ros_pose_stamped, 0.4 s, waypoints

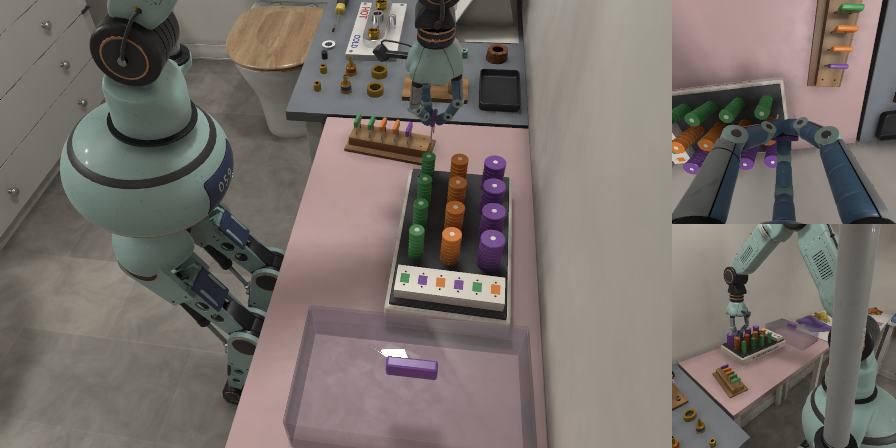R 473 34 173, 0 0 -100, 62 79 0, 4, tips 0 -8 145, 6 2 145, -13 7 147. Base. Camera 499 -810 814, -17 65 -74, 98 18 -7
pose: {position: {x: 0.4728, y: 0.0342, z: 0.1732}, orientation: {x: 0.326, y: 0.945, z: 0.002, w: 0.001}}
gripper: {position: 0.0037}
thumb: {thumb_x: 0.0000, thumb_y: -0.0085, thumb_z: 0.1453}
index: {index_x: 0.0060, index_y: 0.0020, index_z: 0.1454}
middle: {middle_x: -0.0128, middle_y: 0.0075, middle_z: 0.1466}
base: {forward: 0.0000, left: 0.0000, turn_left: 0.000}

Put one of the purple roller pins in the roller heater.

pose: {position: {x: 0.4959, y: -0.0687, z: 0.1775}, orientation: {x: 0.306, y: 0.952, z: 0.001, w: 0.008}}
gripper: {position: 0.0000}
thumb: {thumb_x: 0.0000, thumb_y: -0.0015, thumb_z: 0.1413}
index: {index_x: -0.0060, index_y: -0.0020, index_z: 0.1384}
middle: {middle_x: 0.0022, middle_y: -0.0015, middle_z: 0.1376}
